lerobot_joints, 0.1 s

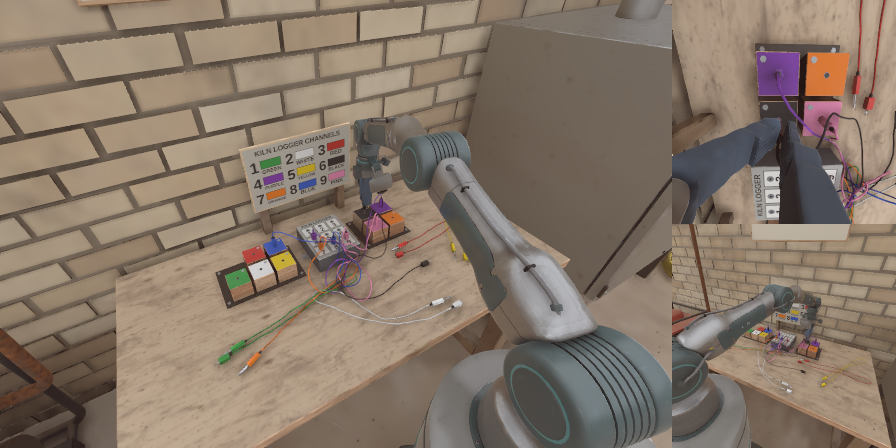R joints 18 71 39 0 72 -87, 750 -227 116, -4 2 -100, -94 34 4, 7. Torso joints 283. Base. Camera 45 324 760, 66 -40 -64, -54 -84 -3
{"j1.pos": 17.6, "j2.pos": 70.6, "j3.pos": 39.2, "j4.pos": 0.4, "j5.pos": 72.4, "j6.pos": -87.5, "grip.pos": 7, "t1.pos": 282.7, "forward.pos": 0.0, "left.pos": 0.0, "turn_left.pos": 0.0}

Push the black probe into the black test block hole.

{"j1.pos": 17.4, "j2.pos": 71.8, "j3.pos": 40.1, "j4.pos": 0.3, "j5.pos": 70.4, "j6.pos": -87.5, "grip.pos": 0, "t1.pos": 282.3, "forward.pos": 0.0, "left.pos": 0.0, "turn_left.pos": 0.0}
